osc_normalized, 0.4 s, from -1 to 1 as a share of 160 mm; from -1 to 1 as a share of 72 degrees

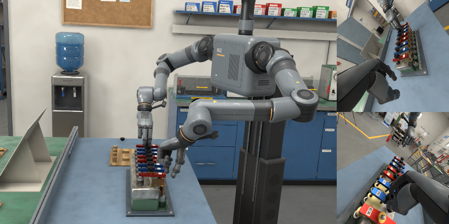R 433 -126 179, 0 -1 -100, 40 92 -1, 18, tips 16 30 123, 25 66 124, 6 63 124, -13 40 65. L 539 300 216, 17 4 -98, -25 97 0, 13, tips 16 -26 123, 25 -67 125, 6 -43 74, -13 -40 67. Base. Camera 1129 1417 719, -44 -87 -23, -89 45 5

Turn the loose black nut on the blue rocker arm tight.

[-0.002, 0.008, -0.003, -0.002, -0.002, -0.572, 0.95, 0.008, 0.011, -0.005, 0.000, -0.011, -0.007, 0.000, 0.000, 0.000, 0.000, 0.000, -0.015, 0.000, 0.000, 0.000, 0.000, 0.000, 0.000, 0.73, 0.000, 0.000, 0.000, 0.000, 0.000, 0.000, 0.000, 0.000, 0.000, 0.000, 0.000, 0.000, 0.000, 0.000, 0.000]
